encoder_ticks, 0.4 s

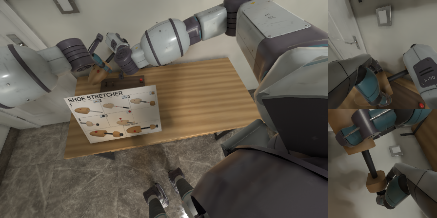R joints 94 41 -106 111 -12 -81 60, 792 -170 302, 66 -56 -50, 75 47 46, 15, tips 23 34 153, 23 82 155, 9 56 78. L joints 96 35 -97 112 35 -74 121, 718 -11 269, 17 -36 -92, -91 -42 -1, 73, tips 22 -10 154, 30 -102 155, 5 -104 155. Torso joints 532. Base. Camera 129 -32 748, 39 -23 -89, -51 -86 0
3123,2520,841,3313,1914,1122,2727,15,23,34,153,23,82,155,9,56,78,3144,2445,941,3318,2448,1210,3424,73,22,-10,154,30,-102,155,5,-104,155,532,0,0,2048

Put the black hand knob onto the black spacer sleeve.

3120,2517,842,3316,1912,1119,2726,0,24,44,151,25,72,153,9,56,79,3144,2446,941,3319,2448,1210,3425,58,25,-50,147,30,-77,151,5,-89,152,532,0,0,2048
